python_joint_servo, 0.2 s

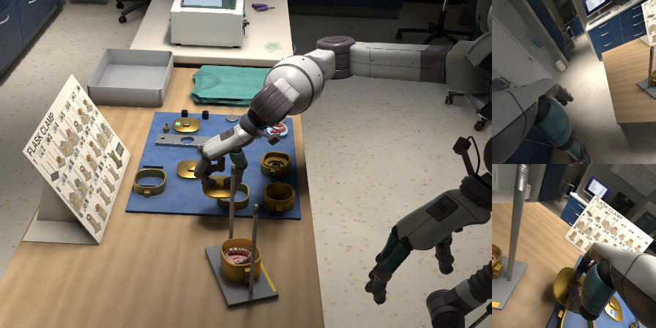R joints 103 38 -79 105 45 -76 64, 800 -65 110, 4 1 -100, 100 7 4, 8, tips 24 38 134, 26 75 136, 9 56 79. L joints 83 111 -38 136 81 -73 58, 476 491 322, 1 0 -100, -92 -39 -1, 119, tips 22 14 152, 30 -130 154, 6 -130 154. Torso joints 434. Base. Camera 792 1243 1019, -4 -84 -54, -100 2 4
right.servo_j([1.800, 0.668, -1.372, 1.834, 0.780, -1.332, 1.120])
right.gripper.move(0.008)
right.move_thumb(0.024, 0.038, 0.134)
right.move_index(0.026, 0.075, 0.136)
right.move_middle(0.009, 0.056, 0.079)
left.servo_j([1.444, 1.934, -0.657, 2.370, 1.417, -1.273, 1.008])
left.gripper.move(0.119)
left.move_thumb(0.022, 0.014, 0.152)
left.move_index(0.030, -0.130, 0.154)
left.move_middle(0.006, -0.130, 0.154)
torso.move(0.434)
base.move(0.000, 0.000, 0.000)

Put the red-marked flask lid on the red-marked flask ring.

right.servo_j([1.803, 0.644, -1.370, 1.929, 0.783, -1.395, 1.167])
right.gripper.move(0.000)
right.move_thumb(0.026, 0.054, 0.126)
right.move_index(0.030, 0.060, 0.128)
right.move_middle(0.008, 0.055, 0.080)
left.servo_j([1.443, 1.934, -0.660, 2.371, 1.415, -1.271, 1.009])
torso.move(0.435)
